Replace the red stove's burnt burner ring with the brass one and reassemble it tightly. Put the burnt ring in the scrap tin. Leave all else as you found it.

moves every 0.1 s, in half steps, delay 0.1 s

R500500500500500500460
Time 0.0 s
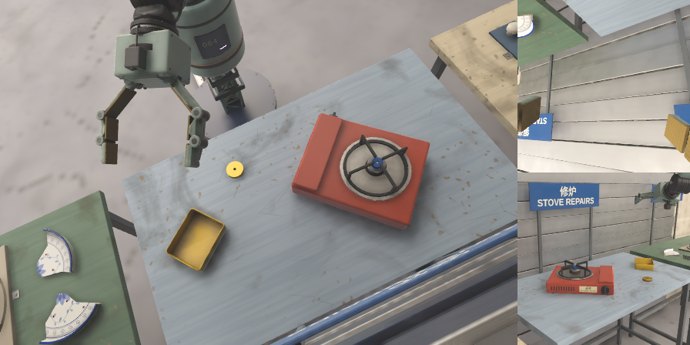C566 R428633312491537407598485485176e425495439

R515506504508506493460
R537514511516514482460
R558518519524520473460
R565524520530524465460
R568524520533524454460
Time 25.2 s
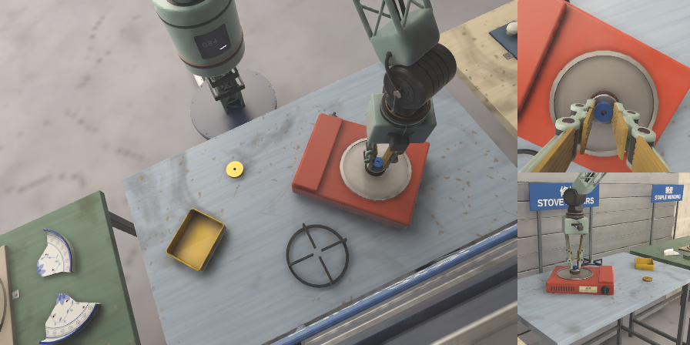C566 R551705342500600500600500495028e494542410

hold
hold
hold
R500496500
hold
hold
R500496500500500500510
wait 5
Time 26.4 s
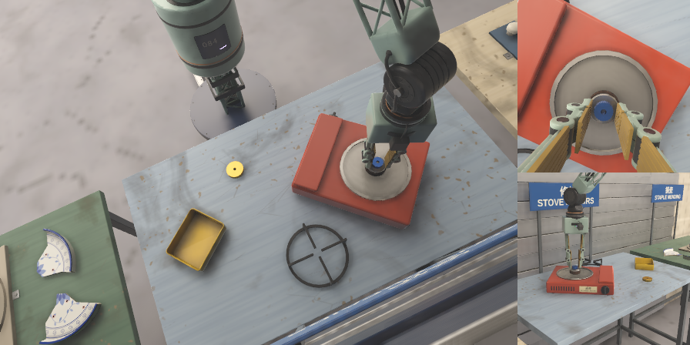C566 R551705342500600500600500495038e494542410

R499502502500516500500
R500502500500548500500
R500500500500572500500
R500500500500580500500
R500500500500582500500
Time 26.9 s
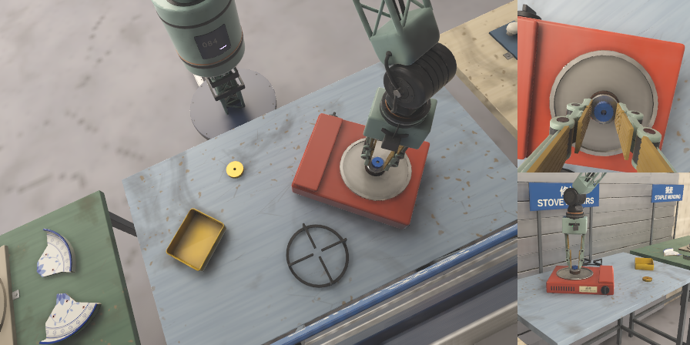C566 R551705342500600500587500451038e494542410

R500500500500582500500
R500500500500582500500
R500500500500580500500
R500500500500580500500
R500500500500580500500
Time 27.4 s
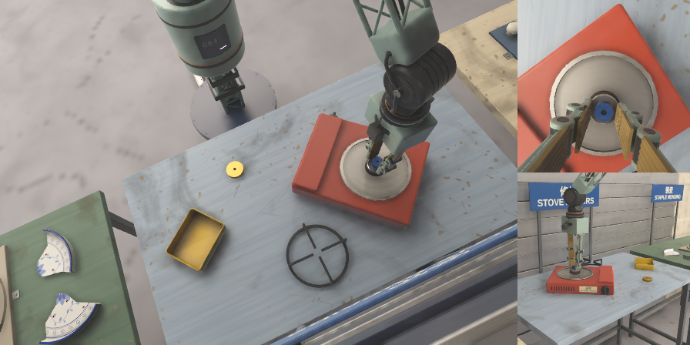C566 R551705342500600500528500404038e494542410

R500500500500582500500
R500500500500582500500
R500500500500580500500
R500500500500580500500
R500500500500580500500
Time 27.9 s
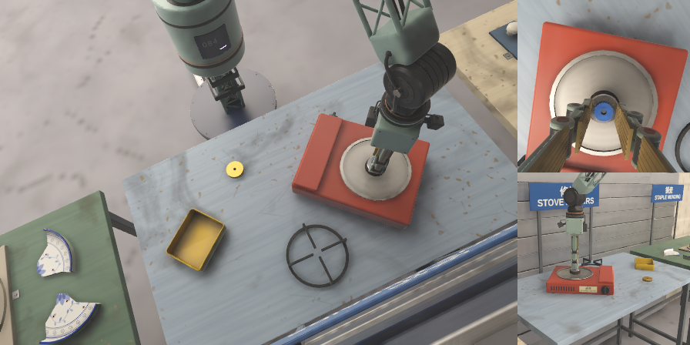C566 R551705342500600500453500412038e494542410

R500500500500580500500
R500500500500580500500
R500500500500582500500
R500500500500582500500
R500500500500580500500
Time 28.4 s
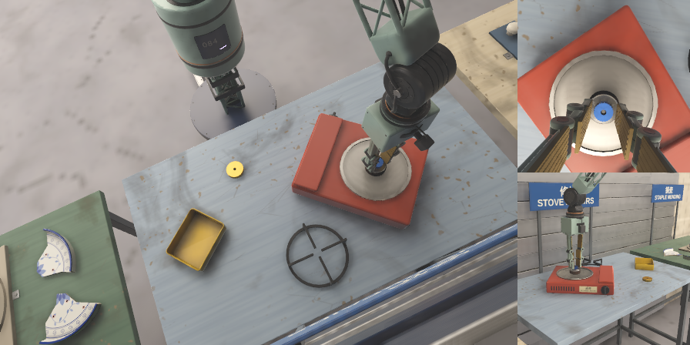C566 R551705342500600500405500469038e494542410

R500500500500580500500
R500500500500580500500
R500500500500580500500
R500500500500582500500
R500500500500582500500
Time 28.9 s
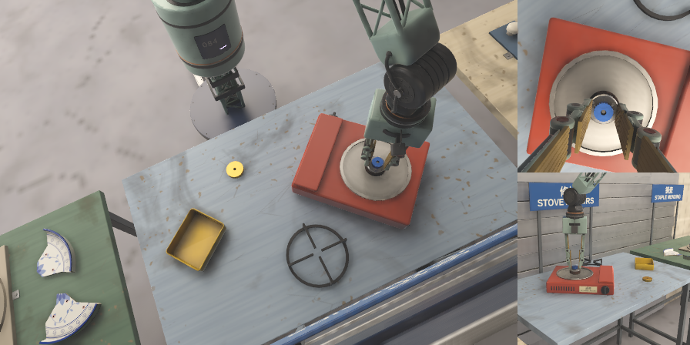C566 R551705342500600500410500544038e494542410

R500500500500580500500
R500500500500580500500
R500500500500580500500
R500500500500580500500
R500500500500580500500
